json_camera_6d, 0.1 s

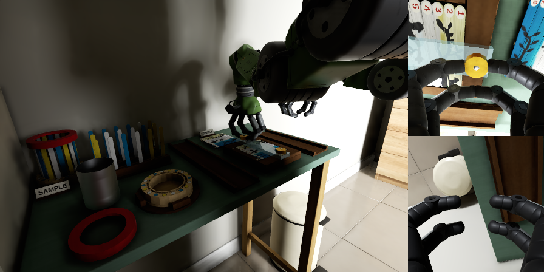R 352 -74 790, 4 94 33, -95 14 -29, 32, tips 19 -24 131, 18 24 131, -18 23 130, -18 -23 130. L 150 7 717, 11 92 37, -63 -23 74, 20, tips 20 18 130, 18 -18 129, -18 -5 130, -18 5 130. Base. Camera 280, -4 -94 -33
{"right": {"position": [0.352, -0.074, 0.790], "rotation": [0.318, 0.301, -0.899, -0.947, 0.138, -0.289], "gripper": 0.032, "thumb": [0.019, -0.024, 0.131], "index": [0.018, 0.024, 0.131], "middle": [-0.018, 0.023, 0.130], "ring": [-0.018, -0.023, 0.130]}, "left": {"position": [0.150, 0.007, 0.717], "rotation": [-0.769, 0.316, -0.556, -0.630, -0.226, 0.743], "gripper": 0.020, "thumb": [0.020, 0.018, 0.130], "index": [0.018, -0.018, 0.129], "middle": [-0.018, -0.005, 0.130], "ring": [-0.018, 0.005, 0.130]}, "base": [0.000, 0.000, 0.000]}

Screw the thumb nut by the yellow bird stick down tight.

{"right": {"position": [0.352, -0.074, 0.789], "rotation": [0.318, 0.301, -0.899, -0.947, 0.140, -0.288], "gripper": 0.032, "thumb": [0.019, -0.024, 0.131], "index": [0.018, 0.024, 0.131], "middle": [-0.018, 0.023, 0.130], "ring": [-0.018, -0.023, 0.130]}, "left": {"position": [0.152, 0.007, 0.713], "rotation": [-0.887, 0.261, -0.382, -0.447, -0.270, 0.853], "gripper": 0.004, "thumb": [0.018, -0.001, 0.119], "index": [0.018, 0.006, 0.114], "middle": [-0.018, 0.019, 0.112], "ring": [-0.018, -0.020, 0.110]}, "base": [0.000, 0.000, 0.000]}
